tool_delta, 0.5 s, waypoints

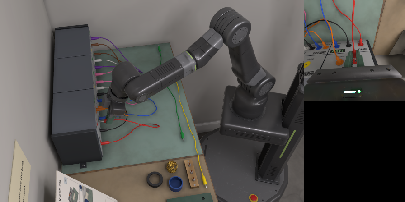R -164 981 740, -34 94 -5, 16 0 -99, 10. Base. Camera 1130, -1 77 64, 100 1 0

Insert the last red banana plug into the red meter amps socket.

R487501504500500500490
